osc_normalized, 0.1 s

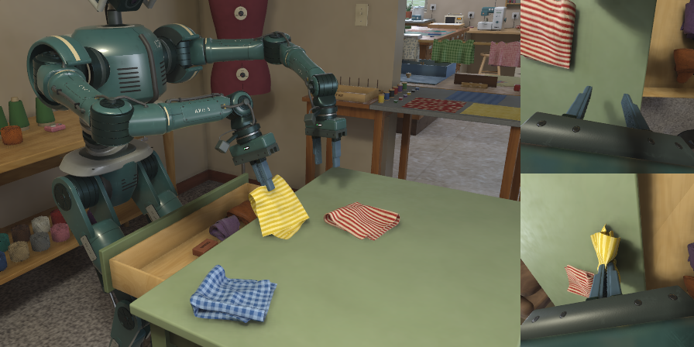R 542 -32 903, 40 2 -92, -92 1 -40, 3. L 584 210 903, 10 -3 -99, -96 25 -11, 54. Base. Camera 1148 -985 1362, -51 78 -35, 84 55 -2

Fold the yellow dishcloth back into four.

[-0.058, 0.003, -0.054, 0.002, -0.024, 0.002, 0.99, 0.000, 0.000, 0.000, 0.000, 0.000, 0.000, 0.02, 0.000, 0.000, 0.000]
